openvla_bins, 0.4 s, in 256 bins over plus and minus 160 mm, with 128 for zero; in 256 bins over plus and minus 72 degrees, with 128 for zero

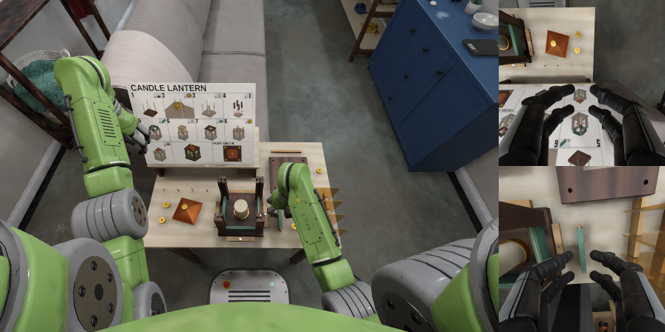R 116 160 790, 0 51 86, 100 5 -3, 24, tips 19 -20 147, 18 20 147, -18 20 147, -18 -20 147. L -349 -60 680, 0 50 87, -100 -4 2, 21, tips 18 19 147, 18 -18 146, -18 -19 147, -18 19 147. Base. Camera 1656, 0 -50 -87

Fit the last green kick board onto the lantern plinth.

128 133 136 128 126 123 48 128 128 128 128 128 128 128 128 128 128 128 128 128 128 128 128 128 128 43 128 128 128 128 128 128 128 128 128 128 128 128 128 128 128
